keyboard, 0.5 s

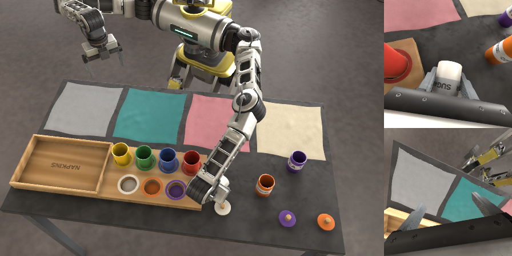R -320 831 844, 0 100 0, 87 0 49, 110. L 90 977 436, 34 83 45, 79 0 -61, 51. Base. Camera 1003, 0 82 57, 100 0 0

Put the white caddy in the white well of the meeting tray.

L> d8 r37 w6 k3 q1 j2 x9
